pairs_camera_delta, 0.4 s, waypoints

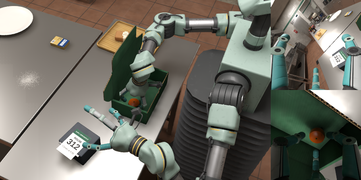R -4 41 1373, -13 52 84, -41 74 -53, 64, tips 0 -41 146, 35 19 146, -35 20 146. L -124 101 993, -81 -39 44, 57 -37 73, 142, tips 0 82 147, 71 -41 147, -71 -41 147. Base. Camera 2019, 3 -64 -77

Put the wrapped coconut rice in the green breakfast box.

R: position x=+39 y=-76 z=-14 rotation rx=+0.0 ry=+0.1 rz=+0.0 grip=+1 thumb thumb_x=+0 thumb_y=+0 thumb_z=+0 index index_x=-1 index_y=-1 index_z=+0 middle middle_x=-1 middle_y=+0 middle_z=+0 | L: position x=+0 y=+0 z=+0 rotation rx=+0.0 ry=-0.1 rz=+0.0 | base forward=+0 left=+0 turn_left=+0.0
